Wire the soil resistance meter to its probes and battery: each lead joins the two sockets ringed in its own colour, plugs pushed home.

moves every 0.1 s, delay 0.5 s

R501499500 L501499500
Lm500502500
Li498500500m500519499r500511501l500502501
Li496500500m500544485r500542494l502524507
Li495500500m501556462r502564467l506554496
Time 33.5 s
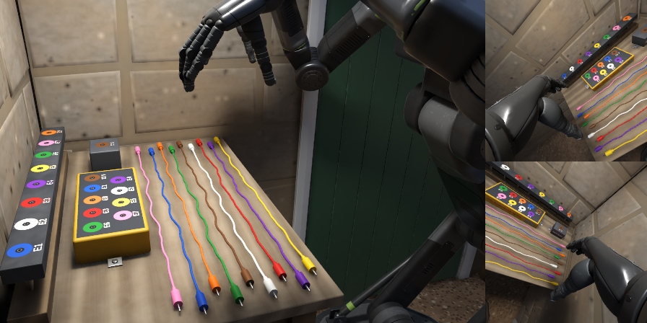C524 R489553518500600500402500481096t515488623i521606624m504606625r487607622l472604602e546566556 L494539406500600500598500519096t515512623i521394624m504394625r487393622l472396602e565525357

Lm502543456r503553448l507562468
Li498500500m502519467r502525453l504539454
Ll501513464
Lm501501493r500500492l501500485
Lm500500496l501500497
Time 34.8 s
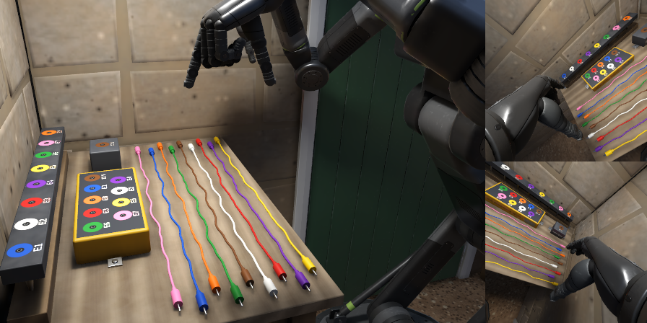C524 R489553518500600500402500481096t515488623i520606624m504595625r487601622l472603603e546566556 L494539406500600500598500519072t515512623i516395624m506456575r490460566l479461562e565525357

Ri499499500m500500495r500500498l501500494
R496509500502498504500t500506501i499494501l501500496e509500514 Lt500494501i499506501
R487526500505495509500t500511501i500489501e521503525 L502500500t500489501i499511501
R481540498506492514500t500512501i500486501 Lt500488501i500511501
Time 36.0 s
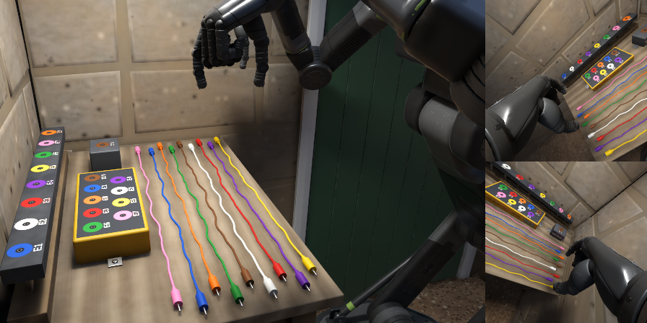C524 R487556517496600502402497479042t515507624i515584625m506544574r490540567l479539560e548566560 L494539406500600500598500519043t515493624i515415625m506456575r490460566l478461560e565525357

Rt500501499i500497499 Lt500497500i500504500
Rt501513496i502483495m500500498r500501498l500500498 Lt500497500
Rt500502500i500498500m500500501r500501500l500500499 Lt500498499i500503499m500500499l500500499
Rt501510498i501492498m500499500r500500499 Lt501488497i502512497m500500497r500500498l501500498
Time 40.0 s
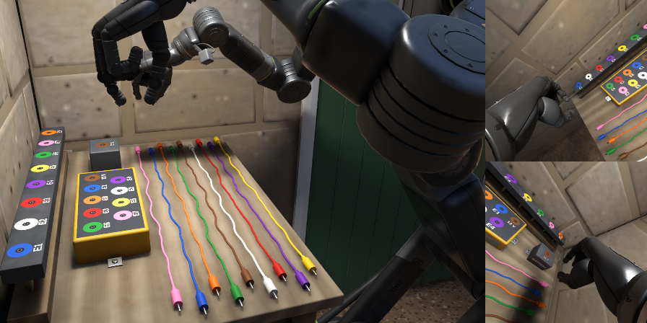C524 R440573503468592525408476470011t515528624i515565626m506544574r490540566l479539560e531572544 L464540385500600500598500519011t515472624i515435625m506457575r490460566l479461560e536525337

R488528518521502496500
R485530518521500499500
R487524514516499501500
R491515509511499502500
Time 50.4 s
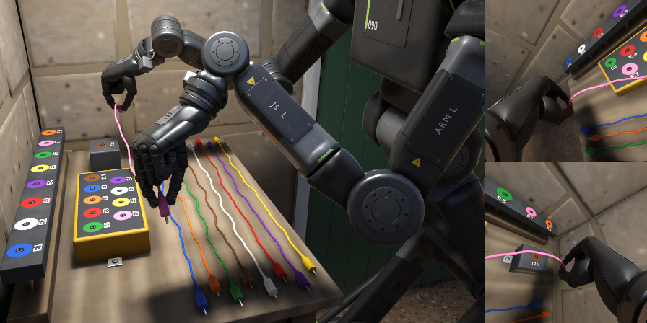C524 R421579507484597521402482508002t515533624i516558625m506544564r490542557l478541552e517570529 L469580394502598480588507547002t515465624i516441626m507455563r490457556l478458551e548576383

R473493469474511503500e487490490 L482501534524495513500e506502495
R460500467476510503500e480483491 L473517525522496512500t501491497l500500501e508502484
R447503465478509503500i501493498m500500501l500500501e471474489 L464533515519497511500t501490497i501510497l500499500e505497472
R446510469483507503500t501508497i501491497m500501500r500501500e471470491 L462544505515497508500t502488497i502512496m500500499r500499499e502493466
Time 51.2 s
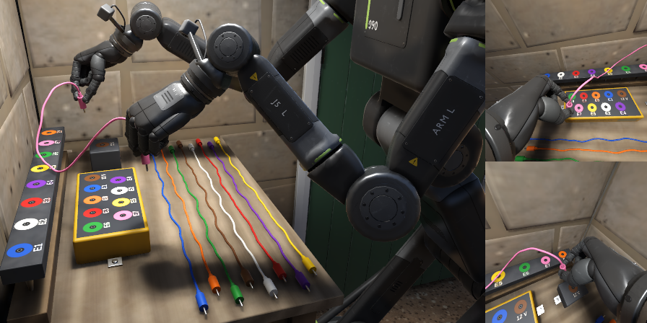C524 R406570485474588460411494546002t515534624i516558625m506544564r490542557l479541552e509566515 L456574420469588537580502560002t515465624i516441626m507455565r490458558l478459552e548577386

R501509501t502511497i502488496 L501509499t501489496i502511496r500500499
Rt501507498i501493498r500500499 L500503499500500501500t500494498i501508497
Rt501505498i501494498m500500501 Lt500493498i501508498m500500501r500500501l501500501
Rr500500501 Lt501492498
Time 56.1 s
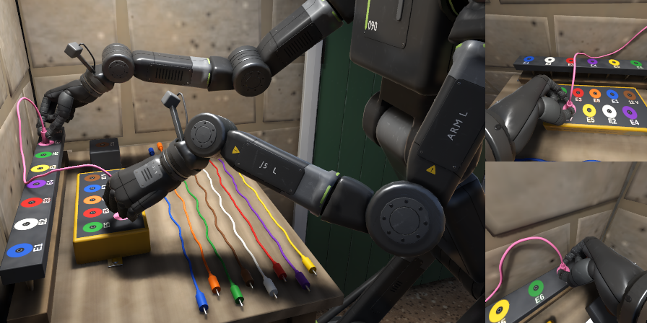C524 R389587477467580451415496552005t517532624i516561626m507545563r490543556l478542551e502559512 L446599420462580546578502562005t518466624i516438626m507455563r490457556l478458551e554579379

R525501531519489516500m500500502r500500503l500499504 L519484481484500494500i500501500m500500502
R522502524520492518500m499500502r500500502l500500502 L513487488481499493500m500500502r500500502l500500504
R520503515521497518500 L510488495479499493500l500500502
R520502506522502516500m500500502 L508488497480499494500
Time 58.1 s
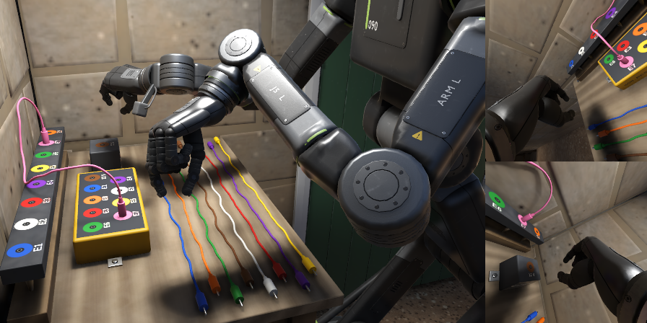C524 R425578497468575559412453512011t515528624i515566625m506543574r490540566l479539559e519574517 L474578394501592460592514536011t515472624i515434626m506457574r490460566l479461560e540563362

R517543525513484489500 L510540487484501491500
R517538519514489493500 L510534490487502492500
R514530511512493497500 L508525493491502495500
R510522506509496498500 L506518495494501497500
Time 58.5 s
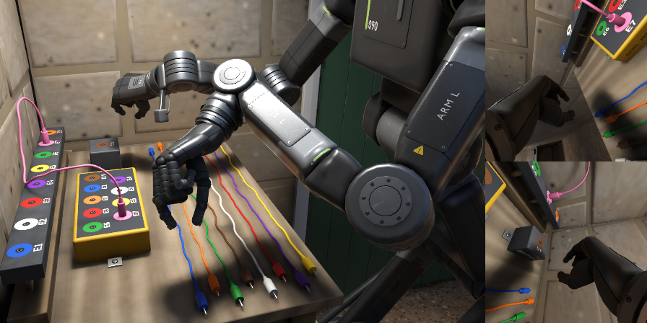C524 R430586507479573565402480491011t515528624i515566625m506543574r490540566l479539559e521573526 L478588387517579441594506534011t515472624i515434626m506457574r490460566l479461560e545570368

R506511503505498499500 L503509496496500498500
L502504499
R501500500
hold
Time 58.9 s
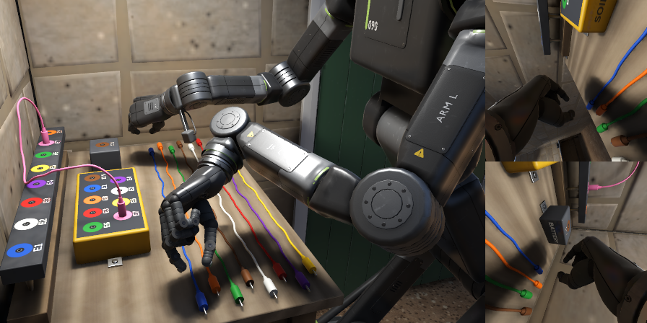C524 R436602516476564573404497471011t515528624i515566625m506543574r490540566l479539559e529573539 L482602382524564427595501532011t515472624i515434626m506457574r490460566l479461560e547571368

hold
hold
R500505500 L500506500501500501500
R500513500 L500512500
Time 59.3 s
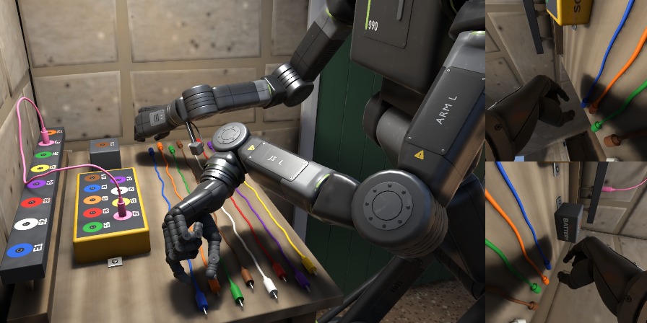C524 R437606518475560576405500468011t515528624i515566625m506543574r490540566l479539559e531574541 L483606381526559424595500532011t515472624i515434626m506457574r490460566l479461560e548572369

R501518500e501501498 L500517500
R501518499 L501517501
R500515499 L500515501
R500512499 L500512500
R499509499 L499509499
R499507499 L499507499
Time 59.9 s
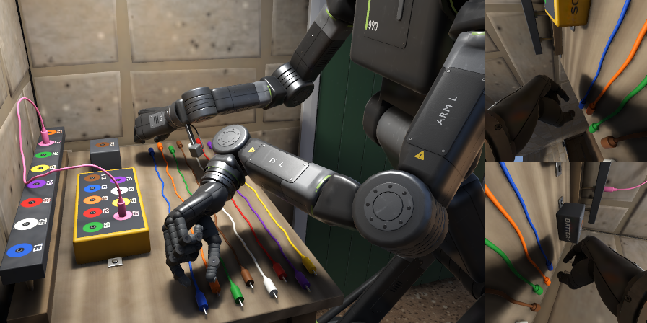C524 R437608518475560576405500469011t515528624i515566625m506543574r490540566l479539559e531574540 L483608381525560424595500532011t515472624i515434626m506457574r490460566l479461560e549573370

L500505499
Rt501501500
R501501500500500500500t502508498i501495499m500500499r500501498l500500499
Rt502514496i502489497m500500497r500500497l500500497
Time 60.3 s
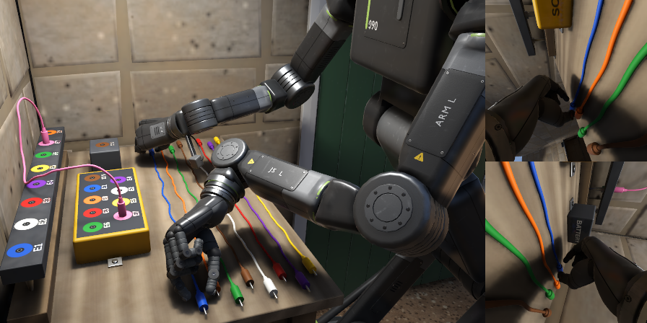C524 R437615518475560576405500468011t515528624i515566625m506543574r490540566l479539559e532575539 L483614382525560424595500532011t515472624i515434626m506457574r490460566l479461560e549574372

Rt502516496i502486496l501500497 Lt501501500
Rt502510497m500500497r500500497 Lt501500500i500502499
Rt501509497i502488496m500500497r500500497l501501498 Lt501496500i501506500
Rt501509497i502487496m500500497r500500497l500500498
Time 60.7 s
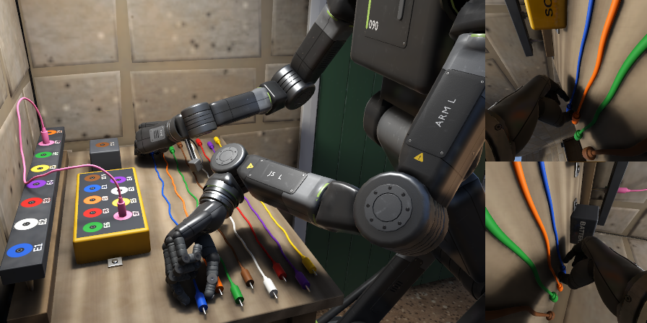C524 R437616518475560576405500468010t514528624i515565625m506543574r490540566l479539559e532575538 L482616382525560424595501532011t514471624i515434626m506457574r490460566l479461560e550574372

Rt501510497m500500497r500500497l500500498 Lt501496500
Rm500500497r500500497l500500498 Lt501496500i501508499
Rt502511497i502487496m500500497l500501498 Lt500496500i501508499
Rm500500497r500501497l500501498 Lt500496500i501508499
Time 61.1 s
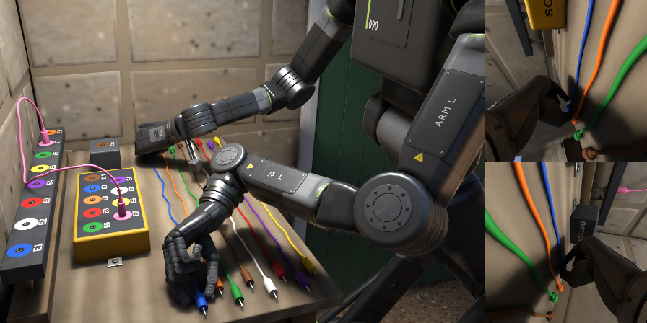C524 R437616518475560576405500468000t515537622i516561624m506543571r490540563l479539557e532575538 L482616382525560424595501532010t514471624i515435626m506457574r490460566l479461560e550574372

Lt501499500i501504499
Rt502512496i503486495m500501498l500501498 Lt501493498i502510497m500500499r500500499l500500499
Lt502487495i503516494m500500497r500500497l500500497
Rr499501499 Lt502483494i503519493l501500497
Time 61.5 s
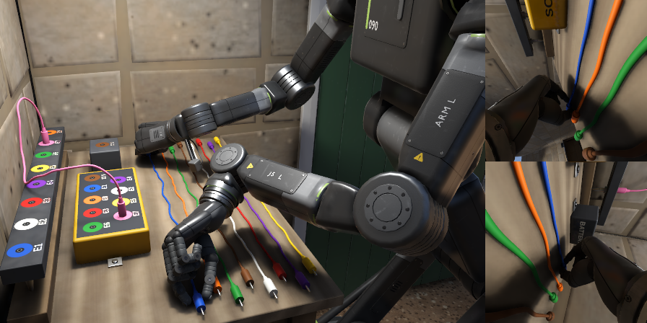C524 R437616518474560576405500468000t515537622i516561624m506543567r490540560l479540554e532575538 L482616381525560424595501532005t515467624i515438626m506457574r490460566l479461560e550574372

R501502500 Lm500500497r500500497
Li504520493m500500497r500500497l501499498
Ri502486495m500501499r500502499 Lm500500497l500500498
Lm500500497r500500497l500500498
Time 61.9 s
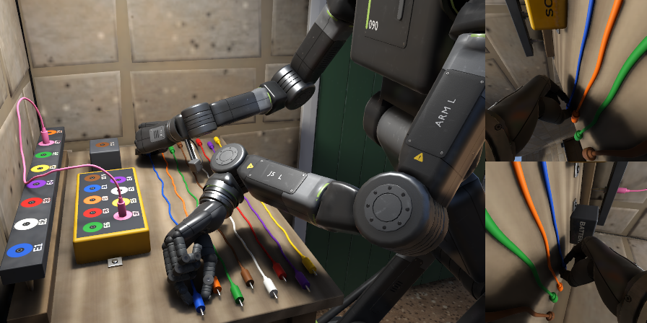C524 R437616517474560576405500468000t515537623i516561624m506544564r490541557l478541552e532575538 L482616381525560424595501532003t515466625i515440626m506457574r490460566l479461559e549574372

Lt502484494i502519492m500500497r500500497l500500498
hold
R501496499498500499500 L501498502503500501500m500500497r500499497l500499498
R501473495489502498500t502511496i502487496 L498475504509496507500t503485495i501518493m500500497l500499498e499496492
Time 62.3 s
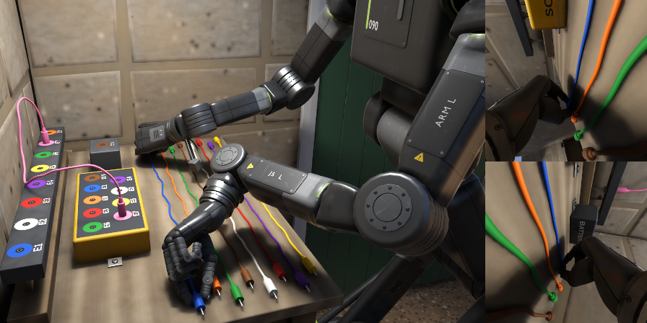C524 R437616518474560576405499469000t515537623i516560624m506544563r490542556l478542551e532575538 L482616381525560424595501532001t515465624i516441626m506456570r490460562l479460556e550574372

R500449490479504497500 L494451506516492513500e496494489
R500434486473505496500t501509497i501490497 L488439505521490517500t503490497i501512496m500499498r499499499l500499499e493492491
R502438483471505495500t501510497i501488496 L484445505522490518500t503488497i502513496l500499499e494495496
R502443481471505496500 L480453502522490518500t502487496i502514495m500499499r499498499e494495499
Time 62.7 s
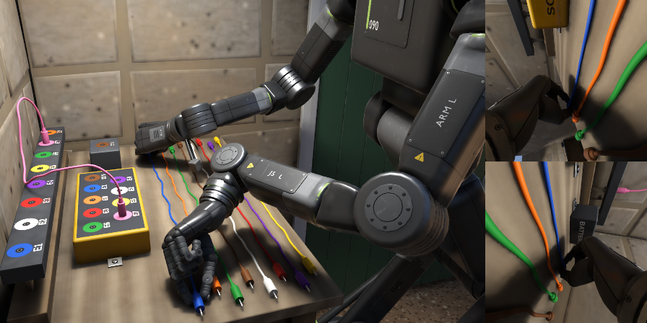C524 R437616518474560576405499468001t515537623i516560624m506545563r490543556l478542551e531575538 L482615381525560424595501532000t514464624i517442626m506456567r490460559l479460554e549574372

R502449478471505496500 L477458499523491518500t501491498i501510497
R502457476471505496500t502511496 L476460494524492517500t501493498i501507497
R504463472471505495500t501507498i501493498 L477461489523491517500m500500501r500500501l500501501
R506469466471505495500t501503499i501497499m500500501 L480461481522489518500i501507498
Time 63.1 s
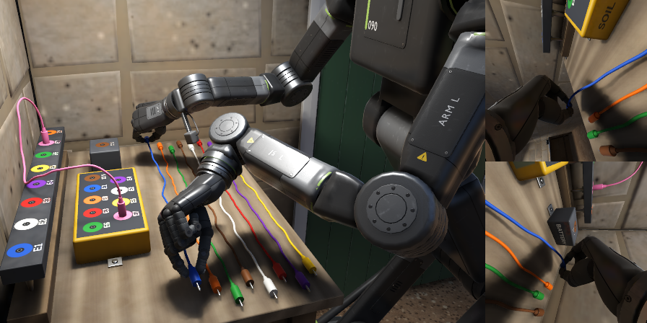C524 R437603514480576562404496473001t515537623i516560625m506545562r490543556l478542551e530573541 L480602384521575437591508540001t515465624i516442626m506456564r490459557l478459552e549573369

R509474458471505496500r500500501l500500501 L484463477520487518500m500500502
R511478450471505496500m500499502r500499502 L485469481519485518500
R513481442471505496500t500504499i500496499 L484476490518484519500
R512485439471505496500e500508466 L479485500518484519500
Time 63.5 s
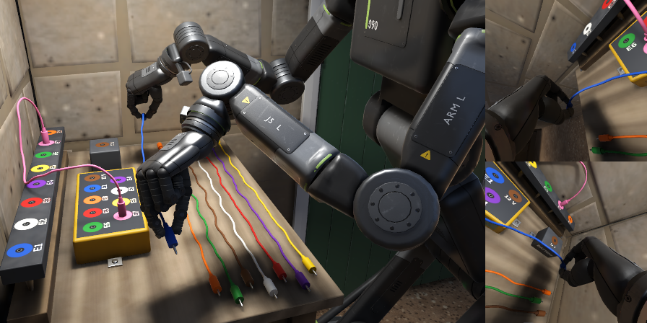C524 R438584505487594530402493481001t515536623i516560624m506545562r490543556l478542551e525571538 L471587385507593465583514554003t515466625i516442626m506455563r490458556l478458551e546571369

R505492438472505496500e500505477 L472491505518485519500e493504519
R488503442475505496500e494498488 L461496505518486518500e489498512
R470516446478504497500e487493492 L450499502518487518500i502509497r500500501e484490504
R457528454483503498500t501505499i501494499e483489493 L439504495517490516500e478483497
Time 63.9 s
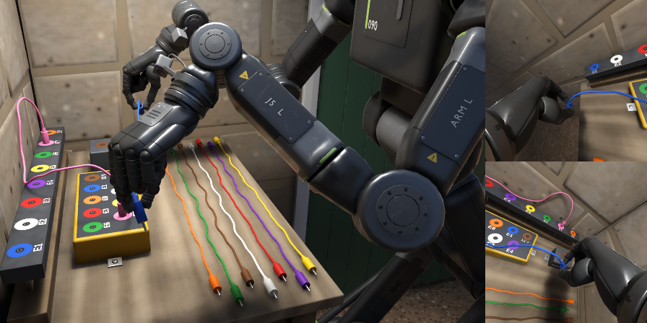C524 R440574489494600494401493490002t516535623i516561625m507545563r490543557l478542551e522573528 L463573379488599491570515570003t516466624i516441626m506455565r490458557l478459552e546570368

R454537462487502499500t501507498i501492498r500501499e481488493 L435509490514492514500t501491497i502510496m500500499r500499500e475478493
R462540475490502499500t501508498i501491498m500501499e485489499 L446515488510494510500t501489496i501511496r500499499l501499499e479480493
R474540487493502500500t501509497i501490497e492494501 L463521489507495507500t501487496i501512496m500500498r500499498e488489498
R487533497t501511496i502489496l500500499 L483523494504498504500t501486496i502513496
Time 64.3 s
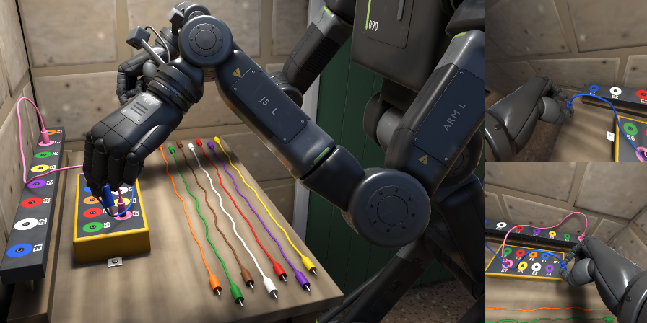C524 R442571465497591459400496499002t515536623i516561625m507544564r490542557l478542552e521575517 L451569380465593510551510585003t516466624i516441626m506455565r490458557l478459552e543571375

R495525500 L494521498t501485495i502515495
R500513501500500501500t501512496i502487496r500500499 L500513500500500501500
Rt501508498i501492498m500500499 L501505500t501489497i502511496
Rt501504499i501495499m500499500 Lt501493498i501507498
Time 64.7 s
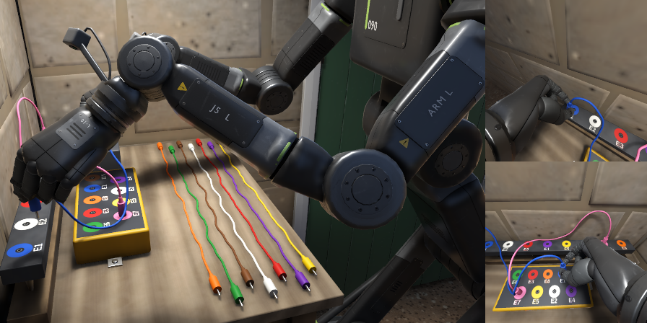C524 R426583448499582443400500502001t515536623i516560625m507544564r490543557l478542552e515571515 L428572378447582521539501592003t516466624i516442626m506455564r490457557l478459552e534564373

Rm500500501r500500501l501500501 Lm500500501r500500501l500500501
Rt501505499 Ll500501501
Rm500500502 Lm500500502r500501501
hold
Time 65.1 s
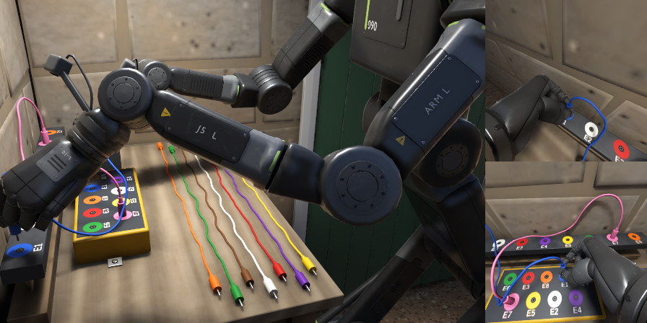C524 R423593447498580440400500503001t515536623i516560625m507545563r490543556l478542551e515571515 L423580376444579523537499593002t515466624i516442626m506455563r490457556l478458551e534565374

R501500501
hold
hold
hold
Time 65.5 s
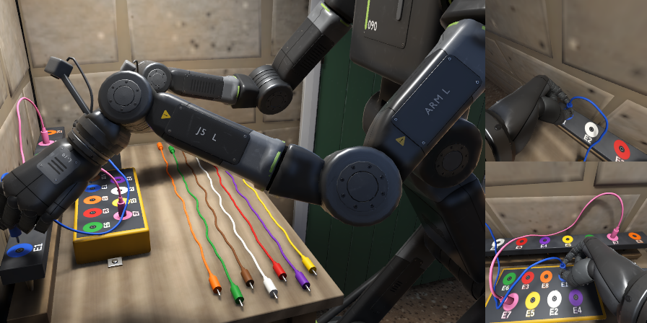C524 R422593447498580440400500503002t515535624i516560625m507545564r490543557l478542551e515571515 L423580376444579523537499593003t515466624i516442626m506455564r490457557l478458552e534565374

R502500501499500500500 L501501500
R502502501497500499500 L501503500500500501500
R502504502496500499500 L502504499
R502504502 L502504500499500502500
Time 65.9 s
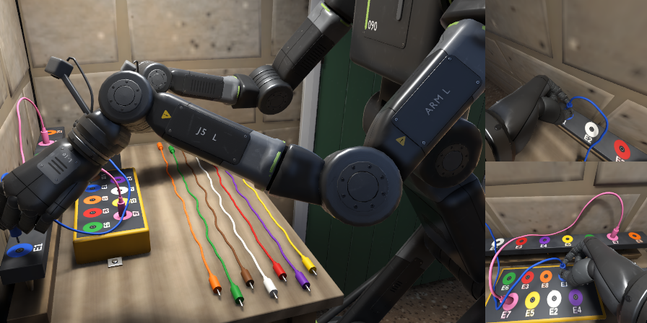C524 R423593447498580440400500503001t515535624i516560625m507545565r490543557l478542552e515571515 L423580376444579523537499593003t515466624i516442626m506455565r490458557l478459552e534565374

R502504501498500500500 L501503499
R501503500 L501503500
R501503500 L501503500
R501503500 L501504500
R501504500 L501504501
